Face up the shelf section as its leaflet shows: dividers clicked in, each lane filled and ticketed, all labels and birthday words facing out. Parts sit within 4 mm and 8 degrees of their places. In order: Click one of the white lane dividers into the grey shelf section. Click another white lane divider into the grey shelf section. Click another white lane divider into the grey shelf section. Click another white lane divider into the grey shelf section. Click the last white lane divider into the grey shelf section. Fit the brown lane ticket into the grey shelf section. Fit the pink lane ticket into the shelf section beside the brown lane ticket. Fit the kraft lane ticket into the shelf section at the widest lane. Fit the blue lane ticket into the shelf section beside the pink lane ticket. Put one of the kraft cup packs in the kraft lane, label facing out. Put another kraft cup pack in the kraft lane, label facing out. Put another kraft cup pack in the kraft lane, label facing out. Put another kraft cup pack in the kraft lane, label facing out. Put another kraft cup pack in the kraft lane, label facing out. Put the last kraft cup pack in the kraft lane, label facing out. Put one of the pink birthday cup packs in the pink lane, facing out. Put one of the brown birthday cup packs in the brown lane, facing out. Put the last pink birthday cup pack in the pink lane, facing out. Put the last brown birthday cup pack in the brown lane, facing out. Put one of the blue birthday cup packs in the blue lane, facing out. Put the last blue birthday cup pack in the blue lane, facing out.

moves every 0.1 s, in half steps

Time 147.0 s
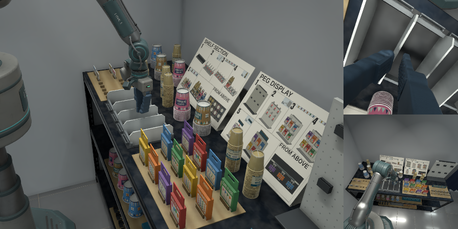C531 R471666536501600500440500580013e416523531

R436498612502464499500
R436498612502466499500
R434498612504466499500
R435498610504464499500
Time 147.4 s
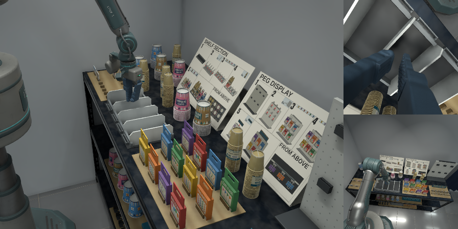C531 R458666559502600502422501563013e411519545

R436496610502464499500
R436496610502466500500
R435498610504466501500
R435498610504466501500
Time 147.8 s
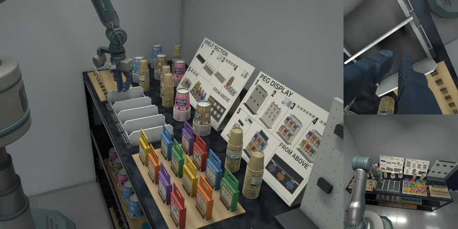C531 R446666581502600503409501542013e404517560

R436498610504464499500
R436498610504464499500
R436498610504464501500
R436498610504466501500
